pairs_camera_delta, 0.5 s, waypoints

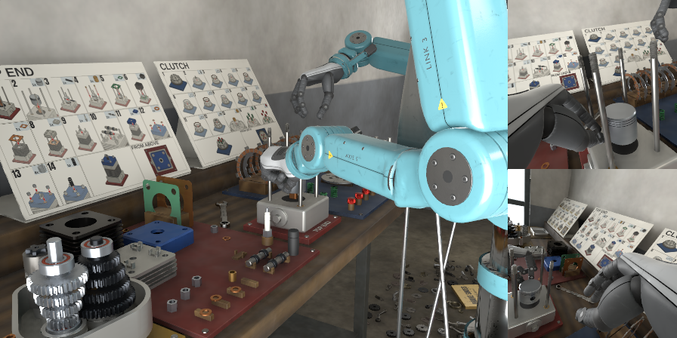R 135 -132 1097, -13 95 -27, -98 -16 -9, 21, tips 15 29 125, 21 65 125, 4 65 125. L 60 33 931, 12 61 78, 80 41 -44, 0, tips 15 -41 125, 16 -56 126, 7 -43 74. Base. Camera 340, -1 -97 -23

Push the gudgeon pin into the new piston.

R: position x=+0 y=+0 z=+0 grip=-1 thumb thumb_x=+1 thumb_y=+1 thumb_z=+0 index index_x=+0 index_y=+0 index_z=+0 middle middle_x=+0 middle_y=+0 middle_z=+0 | L: position x=-3 y=-1 z=-2 thumb thumb_x=+2 thumb_y=-15 thumb_z=-6 index index_x=+4 index_y=+18 index_z=-6 middle middle_x=+0 middle_y=+0 middle_z=-5 | base forward=+0 left=+0 turn_left=+0.0
